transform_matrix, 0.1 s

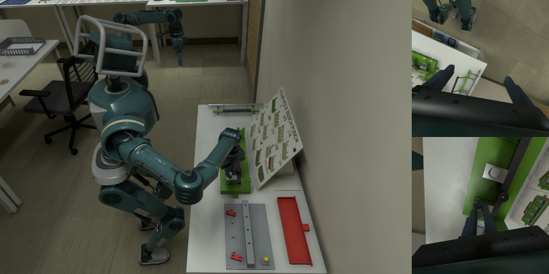R 429 -247 85, 0 0 -100, 95 30 0, 15. L 304 321 356, 0 0 -100, 0 100 0, 110. Base. Camera 217 -1004 1007, 11 73 -67, 98 -19 -4
right matrix: -0.302 0.953 -0.002 0.429 0.953 0.302 0.001 -0.247 0.001 -0.002 -1.000 0.085; gripper: 0.015
left matrix: -1.000 0.000 0.000 0.304 0.000 1.000 0.000 0.321 0.000 0.000 -1.000 0.356; gripper: 0.110
base: 0.000 0.000 0.000

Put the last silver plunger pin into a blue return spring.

right matrix: -0.302 0.953 -0.003 0.429 0.953 0.302 0.001 -0.247 0.002 -0.002 -1.000 0.085; gripper: 0.025
